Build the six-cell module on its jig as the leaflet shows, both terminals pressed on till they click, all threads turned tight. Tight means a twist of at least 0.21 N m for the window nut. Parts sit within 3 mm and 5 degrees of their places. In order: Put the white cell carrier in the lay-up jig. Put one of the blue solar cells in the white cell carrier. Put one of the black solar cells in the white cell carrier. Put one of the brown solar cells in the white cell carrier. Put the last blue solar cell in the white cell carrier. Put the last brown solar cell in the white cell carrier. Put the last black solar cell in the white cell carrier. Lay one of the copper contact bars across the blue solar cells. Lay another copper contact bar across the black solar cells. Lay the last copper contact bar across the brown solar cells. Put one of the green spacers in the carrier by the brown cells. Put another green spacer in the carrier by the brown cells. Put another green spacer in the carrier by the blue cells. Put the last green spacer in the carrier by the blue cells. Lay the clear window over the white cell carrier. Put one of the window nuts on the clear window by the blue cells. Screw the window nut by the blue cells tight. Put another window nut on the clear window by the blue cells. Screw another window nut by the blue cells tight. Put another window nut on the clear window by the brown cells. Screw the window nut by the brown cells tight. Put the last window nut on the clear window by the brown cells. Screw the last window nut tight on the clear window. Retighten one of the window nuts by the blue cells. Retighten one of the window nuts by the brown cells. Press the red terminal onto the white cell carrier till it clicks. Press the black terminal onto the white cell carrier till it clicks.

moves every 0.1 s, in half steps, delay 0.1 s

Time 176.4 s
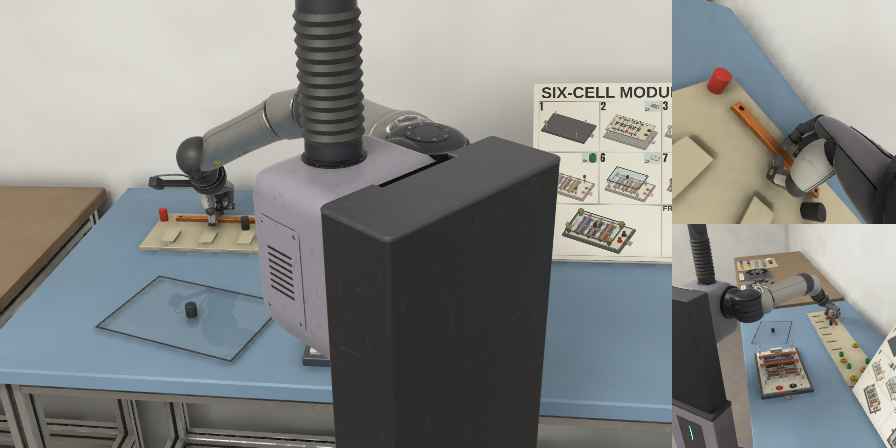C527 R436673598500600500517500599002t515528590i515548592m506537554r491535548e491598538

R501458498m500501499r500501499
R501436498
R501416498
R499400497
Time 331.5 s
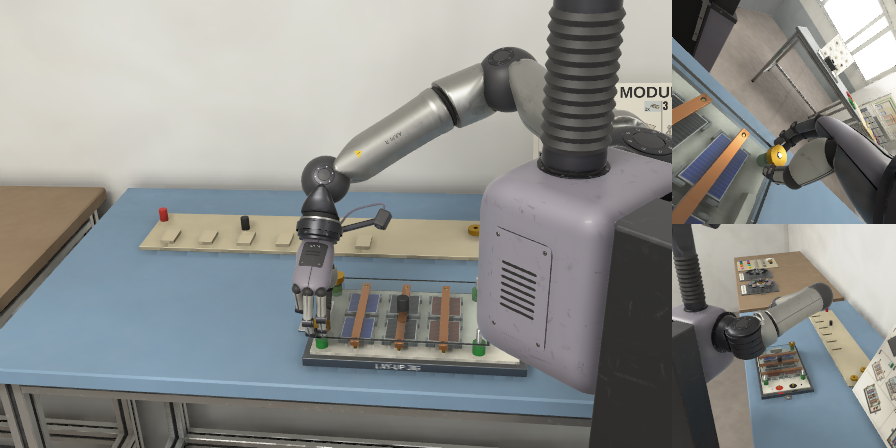C527 R488660488499600499492499400029t512518604i520559605m505561605r492536548e554588525

R498498496499350497500r500498506
R498498496499348497500i500501500r500499504
R498498496501346498500r500500503
R501498496501346498500r500500502
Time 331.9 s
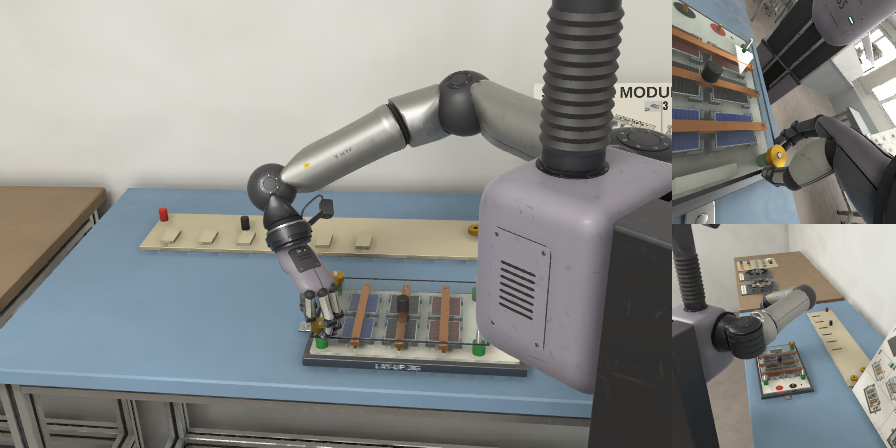C527 R487660488501600498566498425031t512517604i520561605m505561606r492534554e537593516

R499498497501346498500
R499498497501346498500e441472435
R499498497501346498500
R501498498501346498500
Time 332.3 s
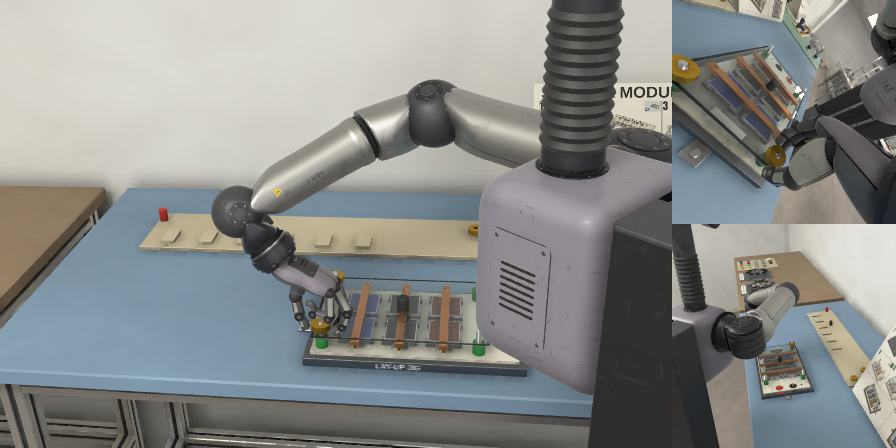C527 R487660488502600499600498498032t512517604i520561605m505561606r492534555e528590506

R501498498501346498500
R500498500501346498500
R501498498501346498500
R501498498501346498500
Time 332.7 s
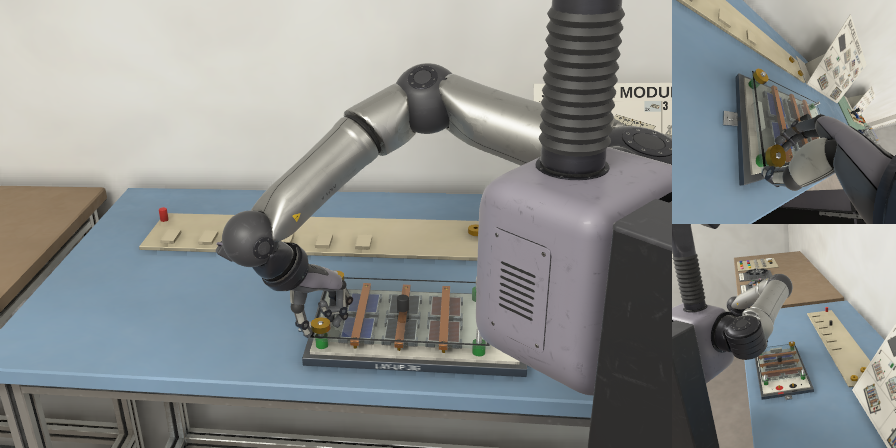C527 R487660488502600502561497580032t512517604i520561605m505561606r492534555e527583503

R501498498500346500500
R501498498500346500500
R501498498500346500500
R502498497502348501500
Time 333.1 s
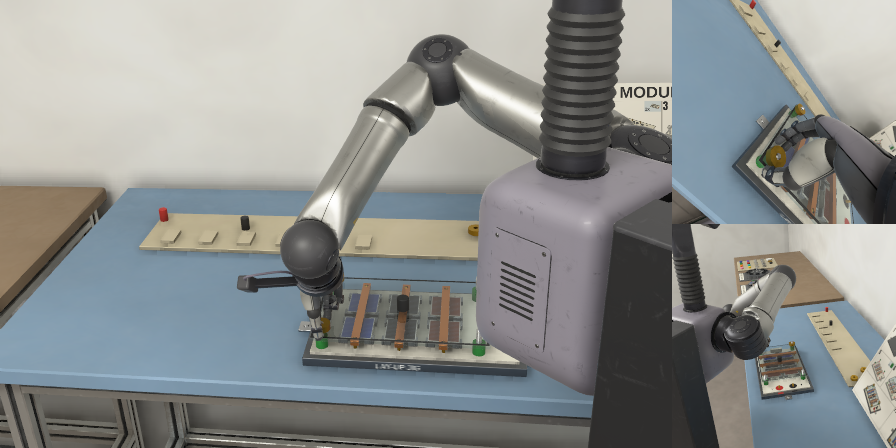C527 R487660488500600503492497600032t512517604i520561605m505561606r492534555e533574507

R502498497502348501500
R502498497502348501500
R502498497500346500500
R502498497500346500500
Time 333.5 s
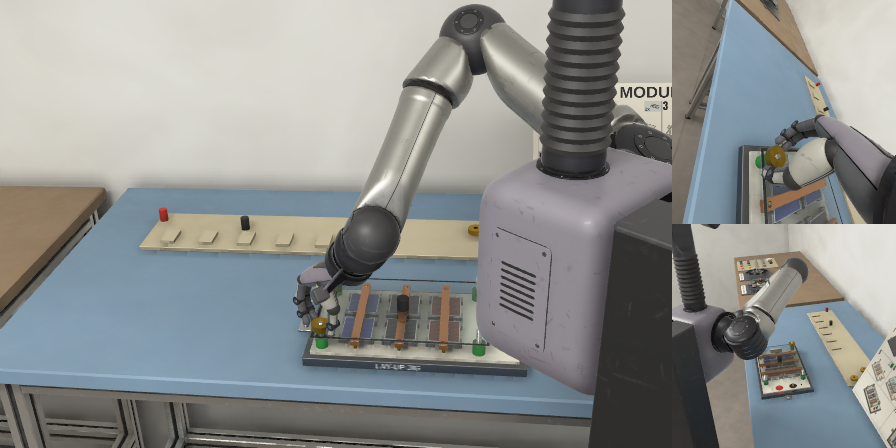C527 R487660488498600502422497562032t512517604i520561605m505561606r492534555e546567514

R503498499500354500500
R503498499500392500500
hold
R500498500499474502500
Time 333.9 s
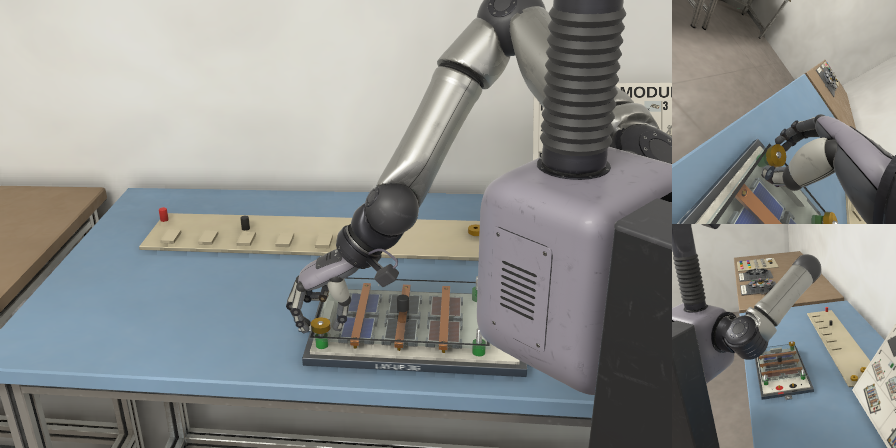C527 R488660488497600501400497502032t512517604i520561605m505561606r492534555e556563517

R497498501
hold
hold
Rt500504500i500496500m500495500
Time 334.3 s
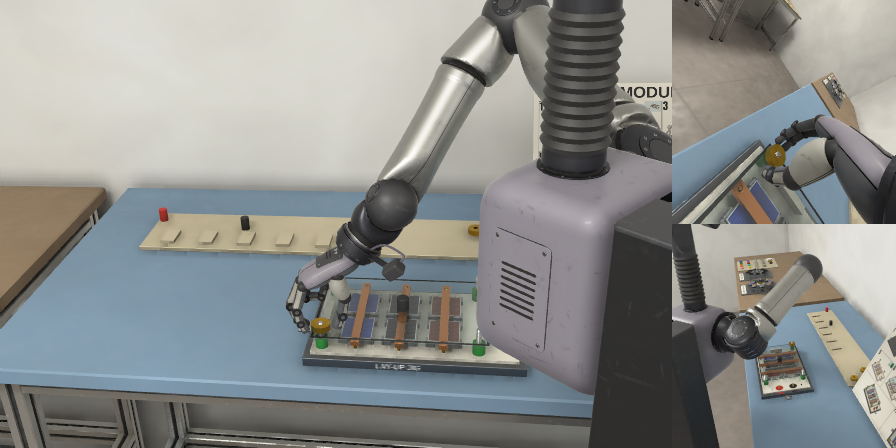C527 R488660488496600500400496498032t512517604i520561605m505561606r492534555e557563518

Rt500505500
Rt500505500i500496500m500494500
Rt500504500i500495500m500494500
R499500497501504498500t501500500i500499500m500499499
